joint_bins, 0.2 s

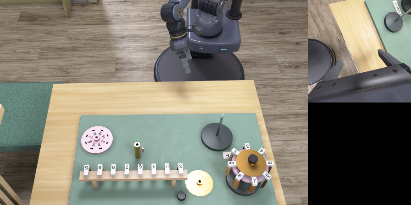R joints 27 24 79 28 71 56, 525 -124 123, 32 34 -89, 95 -7 31, 110. Torso joints 268. Base. Camera 1497 -215 1144, -60 -3 -80, -5 100 0

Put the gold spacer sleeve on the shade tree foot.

141 135 123 159 113 169 255 128 128 128 128
